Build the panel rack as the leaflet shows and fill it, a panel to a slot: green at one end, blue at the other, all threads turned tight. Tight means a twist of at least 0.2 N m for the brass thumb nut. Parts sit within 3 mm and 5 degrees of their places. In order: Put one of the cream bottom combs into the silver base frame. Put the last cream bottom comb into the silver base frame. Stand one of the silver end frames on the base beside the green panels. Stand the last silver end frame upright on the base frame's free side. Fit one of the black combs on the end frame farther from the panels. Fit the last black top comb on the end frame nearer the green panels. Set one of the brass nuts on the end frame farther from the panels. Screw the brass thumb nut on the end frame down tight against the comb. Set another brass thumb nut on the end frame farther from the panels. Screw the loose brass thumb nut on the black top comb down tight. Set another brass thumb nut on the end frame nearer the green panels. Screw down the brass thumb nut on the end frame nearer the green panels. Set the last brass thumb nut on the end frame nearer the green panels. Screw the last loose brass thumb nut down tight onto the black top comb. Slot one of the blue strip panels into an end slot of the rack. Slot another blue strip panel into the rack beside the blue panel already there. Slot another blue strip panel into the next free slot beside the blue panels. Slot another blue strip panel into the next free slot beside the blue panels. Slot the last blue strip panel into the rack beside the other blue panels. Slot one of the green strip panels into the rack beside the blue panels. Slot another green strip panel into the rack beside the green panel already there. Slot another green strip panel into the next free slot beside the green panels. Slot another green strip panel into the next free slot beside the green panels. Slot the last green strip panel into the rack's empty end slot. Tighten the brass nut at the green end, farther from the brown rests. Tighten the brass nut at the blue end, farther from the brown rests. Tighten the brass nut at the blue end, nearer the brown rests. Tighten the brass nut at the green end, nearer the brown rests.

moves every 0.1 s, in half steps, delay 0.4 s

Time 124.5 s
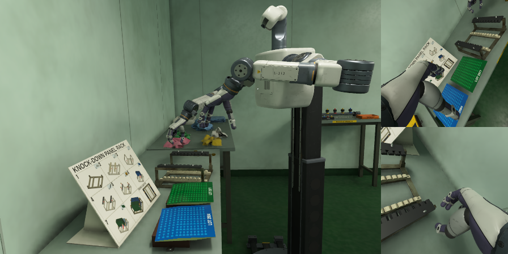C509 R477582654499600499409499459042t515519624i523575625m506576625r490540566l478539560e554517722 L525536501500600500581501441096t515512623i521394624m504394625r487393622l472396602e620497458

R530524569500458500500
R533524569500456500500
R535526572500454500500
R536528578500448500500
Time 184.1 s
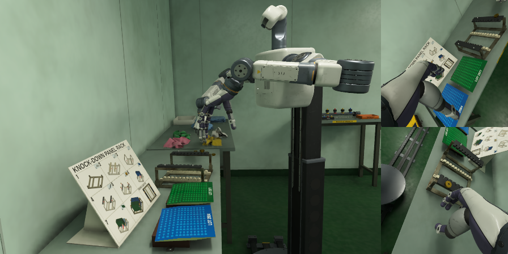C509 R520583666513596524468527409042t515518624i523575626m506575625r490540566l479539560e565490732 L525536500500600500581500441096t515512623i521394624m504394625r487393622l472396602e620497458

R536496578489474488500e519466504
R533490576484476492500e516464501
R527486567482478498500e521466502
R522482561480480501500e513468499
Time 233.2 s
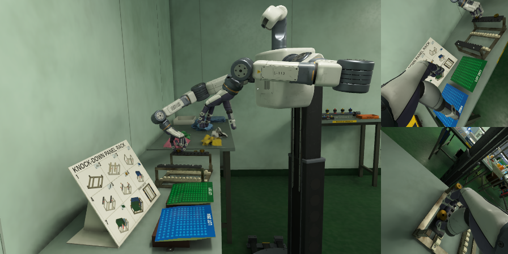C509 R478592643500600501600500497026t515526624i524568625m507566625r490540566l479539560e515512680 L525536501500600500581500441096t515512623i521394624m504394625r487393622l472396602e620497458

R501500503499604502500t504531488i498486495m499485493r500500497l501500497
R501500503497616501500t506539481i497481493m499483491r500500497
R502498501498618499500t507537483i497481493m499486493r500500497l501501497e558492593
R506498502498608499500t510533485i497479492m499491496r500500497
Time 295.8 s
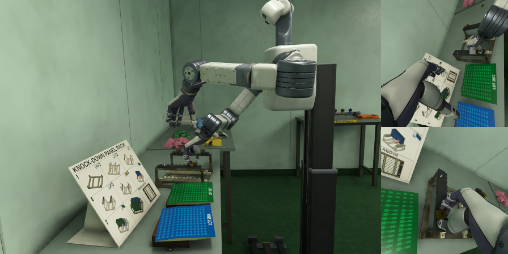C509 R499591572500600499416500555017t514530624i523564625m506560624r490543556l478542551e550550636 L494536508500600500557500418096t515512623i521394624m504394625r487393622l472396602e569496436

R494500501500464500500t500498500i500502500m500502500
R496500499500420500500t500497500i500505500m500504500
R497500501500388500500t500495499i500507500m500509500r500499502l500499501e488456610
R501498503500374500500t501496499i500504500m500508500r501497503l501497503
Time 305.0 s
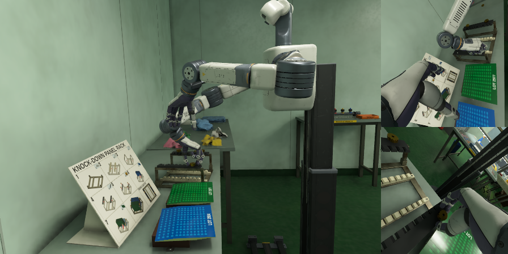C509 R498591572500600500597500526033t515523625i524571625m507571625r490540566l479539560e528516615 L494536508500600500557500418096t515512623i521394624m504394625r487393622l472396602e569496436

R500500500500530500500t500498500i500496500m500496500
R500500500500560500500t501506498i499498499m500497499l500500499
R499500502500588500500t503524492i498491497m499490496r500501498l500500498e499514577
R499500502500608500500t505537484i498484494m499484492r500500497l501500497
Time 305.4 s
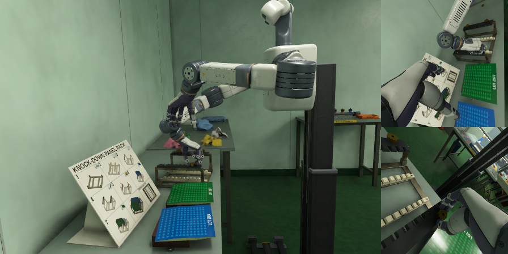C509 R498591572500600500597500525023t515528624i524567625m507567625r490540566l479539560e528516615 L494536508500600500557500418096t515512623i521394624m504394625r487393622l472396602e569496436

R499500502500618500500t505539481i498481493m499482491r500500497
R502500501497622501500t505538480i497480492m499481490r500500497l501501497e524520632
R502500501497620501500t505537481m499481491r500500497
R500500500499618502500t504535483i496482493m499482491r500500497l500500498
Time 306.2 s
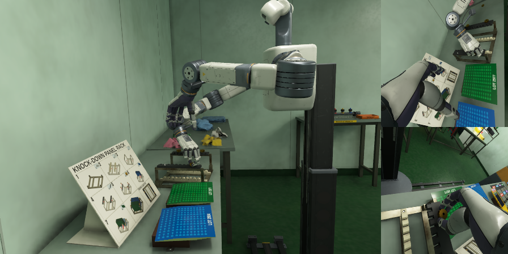C509 R498592572500600501552501414017t515532623i524564625m506565624r490540561l479540555e532522647 L494536508500600501557501418096t515512623i521394624m504394625r487393622l472396602e569496436

R497500501498576499500t501520493i498489497m500490496
R498500499498574499500r500501499l500501499
R498502499500582500500t501522491i497488496m500489495e537560503
R497500501502594501500t502524491r500501499
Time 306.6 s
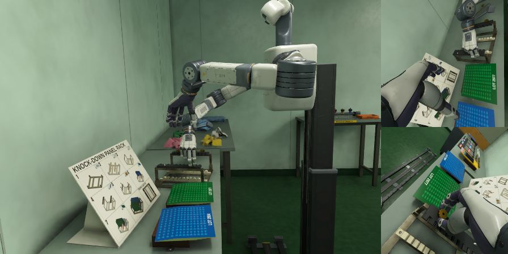C509 R498592572500600501486501401018t515532623i524565625m506565624r490541558l478541553e538522663 L494536508500600501557501418096t515512623i521394624m504394625r487393622l472396602e569496436

R496500502501608503500t502526489i498486495m499487494r500501499
R494500501501618503500t503531487i498484495m499486494r500502499
R494500501501622503500t503532486i498484494m499486494e523572416
R494500501502622501500
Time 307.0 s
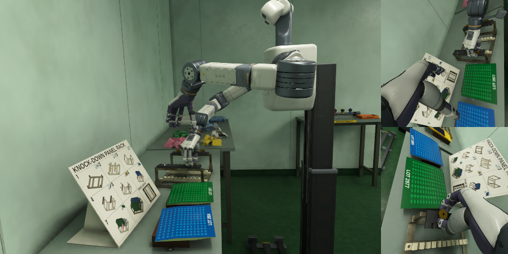C509 R499592572501600500437501422018t515531623i524564625m506564624r490542557l478542551e542526667 L494536508500600500557500418096t515512623i521394624m504394625r487393622l472396602e569496436

R494500501502622501500t503530487i497486495
R494500501503618499500t503528488i497488496m500489495e506538381
R496500502503580499500t503527489i498490496
R497500501503536499500t503526490m500490496
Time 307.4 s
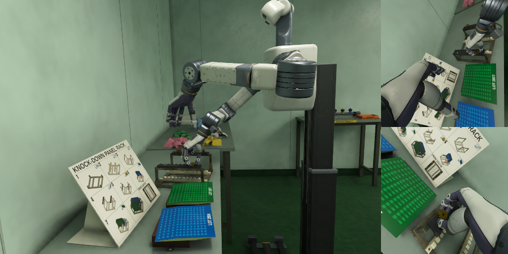C509 R499592572500600499400500491017t515531624i524563624m506564624r490543556l478542551e550543657 L494536508500600500557500418096t515512623i521394624m504394625r487393622l472396602e569497436

Rt504525491i499490497
Ri498490497
hold
hold
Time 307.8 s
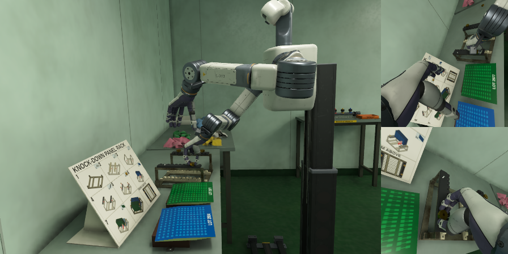C509 R498592572500600499416501554018t513530623i524563624m506564624r490543556l478542551e552551636 L494536507500600501557500418096t515512623i521394624m504394625r487393622l472396602e569497436

R496502499502494501500t502513496i499495498m500495498
R497502501500482500500t499500500i501500500m500499500
R496500502501442498500t500498500i501502500m500502500
R496500502501402498500t500497500i500504500m500505500e487466597
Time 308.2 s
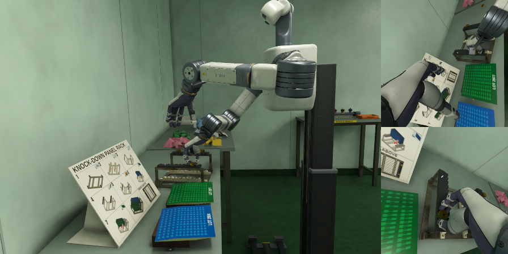C509 R499591572500600499416500555018t513530624i523563624m506564624r490543556l478542551e552551635 L494536508500600500557500418096t515512623i521394624m504394625r487393622l472396602e569496436

R499500502501378498500t500495499i500506500m500507500r500499502l500499501
R502500501500372500500t501496500i500505501m500504501r500496504l501498505e484436612
R502500501500372500500t501497500i500503501r500499505l500499503
R503500499498376499500t501499501r500499503l501498503
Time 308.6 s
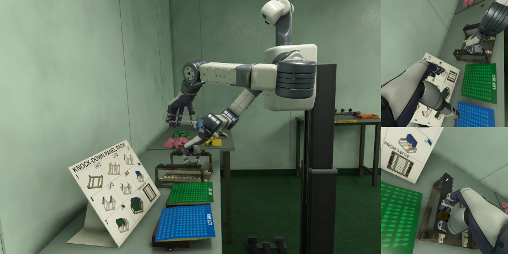C509 R498591572500600499405500533023t513527624i524564624m506566625r490543556l478542551e552550640 L494536507500600501557501418096t515512623i521394624m504394625r487393622l472396602e569496436

R501500498498386499500t500501500r499501504l501498503
R498498499498400499500t500501500
R497498501498412499500r500501503l500500502
R496498502498418499500i500501500r500500502l500500501
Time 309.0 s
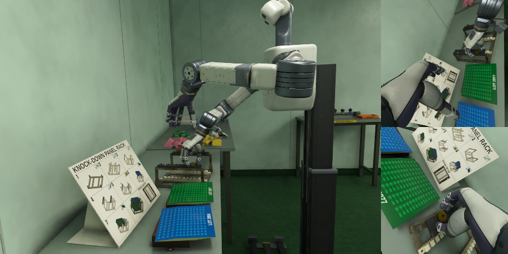C509 R498592572500600501413501450034t515522624i524570625m506571625r490541560l478540555e548539661 L494536508500600500557500418096t515512623i521394624m504394625r487393622l472396602e569496436

R497498501498420499500l500500501
R498498499497422501500r500499501l500500501
R499498497498416499500r500499501
R501500498500404500500
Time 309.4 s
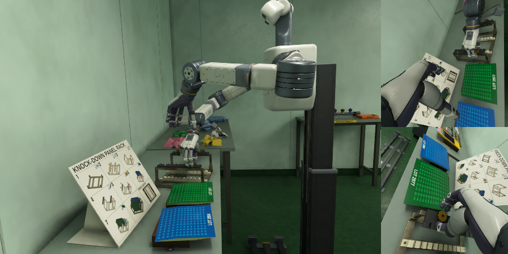C509 R498591572501600501463501407033t515522624i524570625m506571625r490542564l479539558e541524667 L494536508500600500557500418096t515512623i521394624m504394625r487393622l472396602e569496436

R501500498500392500500
R500500500498384499500r500500501e462490392
R498500499500378500500
R498500499500374500500
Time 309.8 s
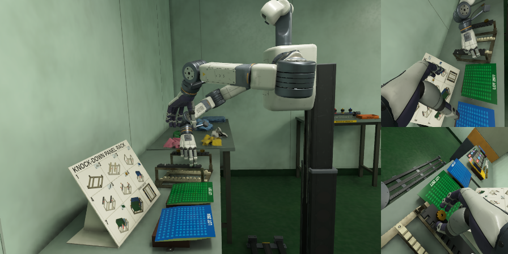C509 R498591572500600501519501402033t515522624i524571625m506571625r490541565l478538559e536522660 L494536508500600500557500418096t515512623i521394624m504394625r487393622l472396602e569496436

R500502500502372501500
R500500500502376501500e491474378
R499500502502398501500
R498500503502442501500
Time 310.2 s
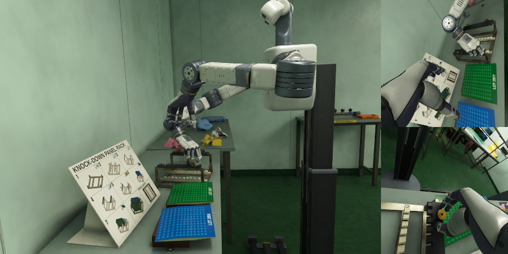C509 R498592572500600500584500446033t515522624i524571625m506570625r490540566l478539559e530521641 L494536508500600500557500418096t515512623i521394624m504394625r487393622l472396602e569496436

hold
hold
R499500502502500501500
hold
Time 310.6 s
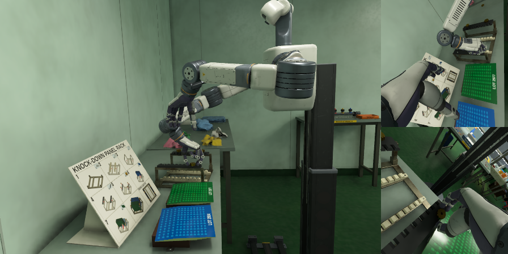C509 R498591572500600499598500519033t515522624i524571625m506570625r490540566l478539559e528517617 L494536507500600500557500418096t515512623i521394624m504394625r487393622l472396602e569497436

hold
R502500501t500505500i500495500m500495500
R502500504
Ri500495500m500495500
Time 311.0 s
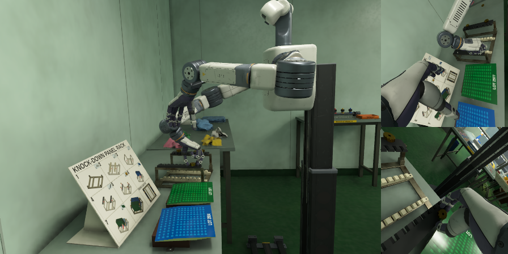C509 R498592572500600500597500522033t515522624i524571625m506570625r490540566l478539559e528516616 L494536508500600500557500418096t515512623i521394624m504394625r487393622l472396602e569497436

R499500502500504500500t500504500i500495500m500496500
R500500500500530500500
R500500500500560500500t501500500i500499500m500499499
R500500500500592500500t502516495i498493497m500492496r500500498l501501499e499512579
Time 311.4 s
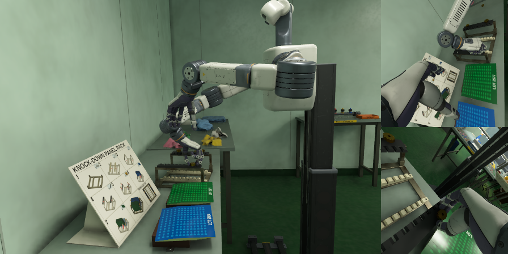C509 R499592572500600500597500522025t515526624i524567625m506566625r490540566l478539559e528516616 L494536508500600500557500418096t515512623i521394624m504394625r487393622l472396602e569497436

R500500500500610500500t504530488i497486495m500485493r500500497l501501498
R499500502500618500500t505535485i497483494m499483493r500500497l501501497
R500500500497620501500i498483493m499483492r500500497e525522626
R500500500497624501500t504534485i498482493r500500497l501500498
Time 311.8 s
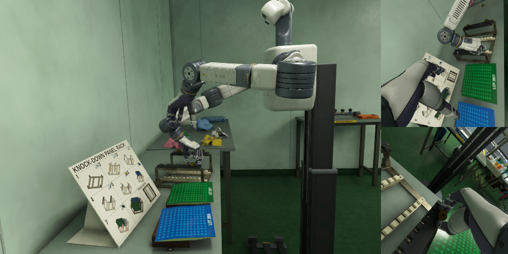C509 R499592572500600501600500495022t515527624i524564626m506564625r490540566l478539559e528518621 L494536507500600501557501418096t515512623i521394624m504394625r487393622l472396602e569497436

R500500500499620502500t503530487i498484494m500484493r500500497l500500498
R498498499499610502500t503527489i497487495m500486494r500500497l500500498e532496592
R498500499499598502500t502522492i497489497m501489496l500500498
R497500501499586502500t502518494i498491497m501491496r500501497l500501498
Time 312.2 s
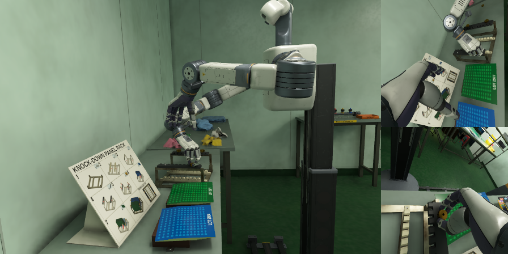C509 R498592572500600501565501424017t515530624i524563625m505563625r490541562l479540556e530521643 L494536508500600501557500418096t515512623i521394624m504394625r487393622l472396602e569496436

R497500501499580502500t501514496i498492498m501492497l500501498
R500500500498574499500t500510497i498494498m500494498r500501498
R500500500498572499500t500508498i498495499m500495499r500501498l500501499
R498500499500580500500t500510498l500501499e535558502
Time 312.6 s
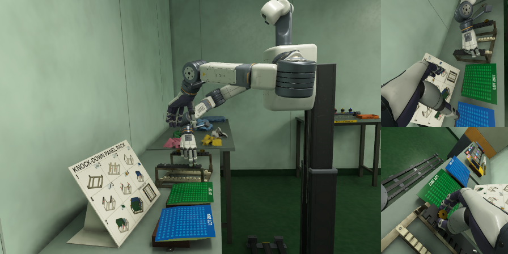C509 R498592572500600501498501400018t515530624i524563625m506563625r490540559l479540553e536521661 L494536508500600501557500418096t515512623i521394624m504394625r487393622l472396602e569496436

R498500499500592500500t501512497i499494499m500493498r499501499
R497500501500604500500t502515496i499493498m499493497
R497500501502614501500
R497500501502610501500r500501500e520570429
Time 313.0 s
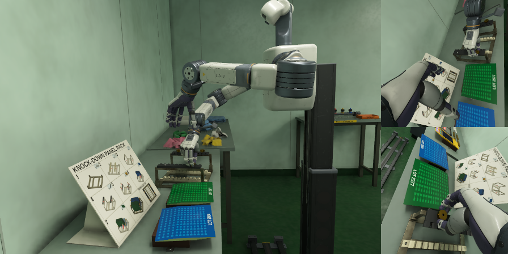C509 R499592572501600500449501414020t515529624i524563625m506564625r490542556l478541551e540522667 L494536508500600501557500418096t515512623i521394624m504394625r487393622l472396602e569496436

R497500501501596503500
R497500501502578501500i499494498
R497500501502566501500e502526436
R497500501503560499500
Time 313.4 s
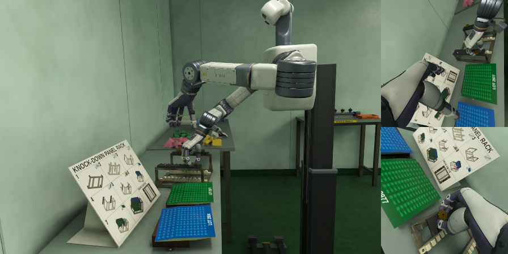C509 R499592572501600499405501469019t514529624i524562625m506563625r489542556l478542551e547538662 L494536508500600500557500418096t515512623i521394624m504394625r487393622l472396602e569496436

R497500501503558499500
R497500501503544499500
R500500500503524499500t507516495
hold
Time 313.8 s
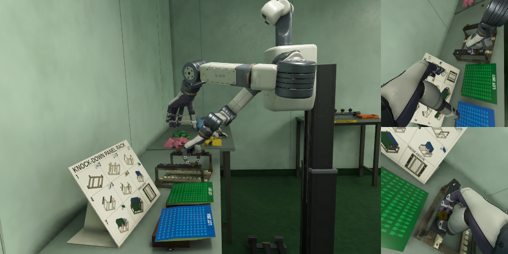C509 R498592572500600499402500521019t512529624i524562625m506563625r490543556l478542551e550547648 L494536508500600500557500418096t515512623i521394624m504394625r487393622l472396602e569497436

R499500502
Rt505518495i498494498m500490496
Rt503514496i499495498m500492497
Rt501504499i500499499m500498499
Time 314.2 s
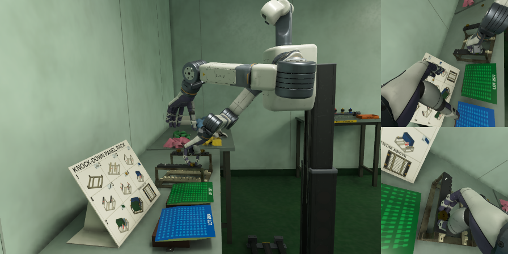C509 R498592572500600500411500545019t513529624i524561625m506564626r490543556l478542551e550549640 L494536508500600501557500418096t515512623i521394624m504394625r487393622l472396602e569497436

Rt500499500i500501500m500501500
Rt500497500i500504500m500504500
Rt500496500i500507501m500506500
Rt500495500i500507501r500500503l500499501
Rt501496500r500498506l501498505
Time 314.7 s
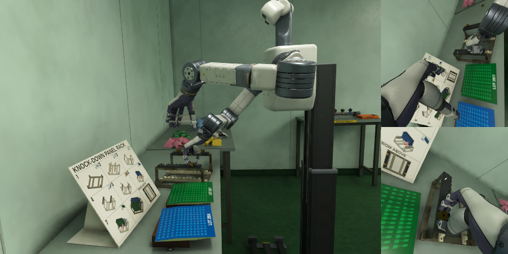C509 R498592572500600500411500545020t514528624i524562624m506565626r490543556l478542551e550549639 L494536508500600501557500418096t515512623i521394624m504394625r487393622l472396602e569497436

Rt501499500r500499504l500499504
Rr500498505l500499503
Rl501499504
R500500500498490499500r500498503l501499504
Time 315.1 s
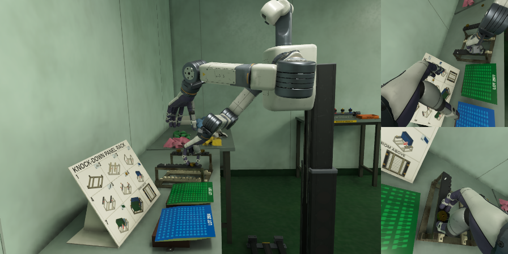C509 R498592572500600500411500545032t514523624i524569625m506570626r490543558l478541552e550549639 L494536508500600500557500418096t515512623i521394624m504394625r487393622l472396602e569497436

R500500500498452499500i500501500r500500502e494482552
R500498500500412500500r500500502
R499498502500390500500e489450604
R502498501498386499500
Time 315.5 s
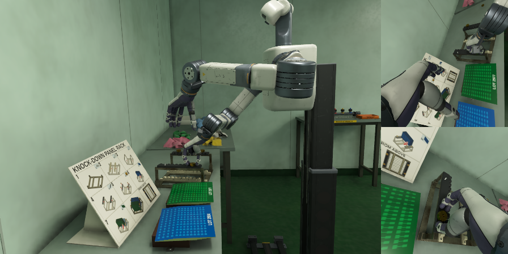C509 R498592572500600500410500545033t515523624i524570626m506571626r490540564l479539557e550549639 L494536508500600500557500418096t515512623i521394624m504394625r487393622l472396602e569497436

R502498501497386501500e482432587
R501498498497386501500
R500498500498394499500
R500498500498402499500
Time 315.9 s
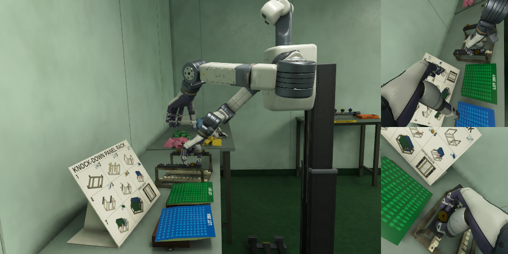C509 R498592572501600501401501488033t515523624i524571626m506571626r490540566l479539559e549544653 L494536508500600501557500418096t515512623i521394624m504394625r487393622l472396602e569496436

R497498501498414499500
R496498502497422501500
R497498501497428501500
R498498499498428499500
